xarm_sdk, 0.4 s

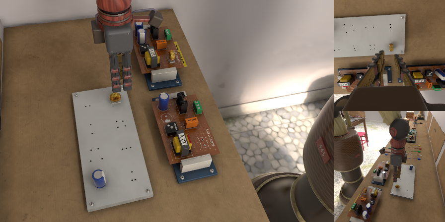R 684 -159 109, 0 0 -100, 20 -98 0, 27. Camera 638 355 676, -8 -59 -80, -100 5 7
arm.set_servo_cartesian([684.1, -159.4, 109.4, 179.9, 0.1, 11.7])
arm.set_gripper_position(171)

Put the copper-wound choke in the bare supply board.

arm.set_servo_cartesian([699.0, -164.4, 75.3, 179.6, -0.4, 11.6])
arm.set_gripper_position(167)
